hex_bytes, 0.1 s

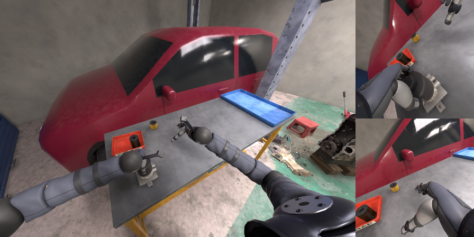R -9 482 486, -68 70 21, 29 -1 96, 96, tips 15 -12 123, 21 106 124, 4 106 125, -12 107 122, -28 104 102. L -174 553 330, -1 100 0, 29 0 -96, 69, tips 15 -7 125, 21 -91 125, 3 -91 125, -12 -84 122, -28 -86 109. Base. Camera 657, 0 62 79, 100 0 0

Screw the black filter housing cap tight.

8008008008008008000018008008008008008008008008008008008008008008007FD8088027F37FAA7B6F27FB82F8198057EE80C8008008007FE7F1803800800800800800800
